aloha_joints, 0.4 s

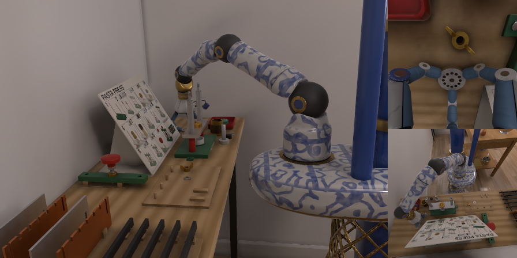R joints 37 59 -13 59 12 62 -107, 508 -416 799, 1 -1 -100, 53 85 0, 41, tips 0 -29 132, 24 14 131, -24 14 131. Torso joints 461. Base. Camera 207 1108 1273, 17 -94 -29, -99 -16 -5
[0.642, 1.026, -0.222, 1.037, 0.214, 1.090, -1.872, 0.29, 0.000, -0.029, 0.132, 0.024, 0.014, 0.131, -0.024, 0.014, 0.131, 0.461, 0.000, 0.000, 0.000]

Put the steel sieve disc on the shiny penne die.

[0.649, 0.872, -0.225, 1.206, 0.199, 1.076, -1.904, 0.18, 0.000, -0.020, 0.128, 0.013, 0.007, 0.125, -0.013, 0.007, 0.125, 0.461, 0.000, 0.000, 0.000]
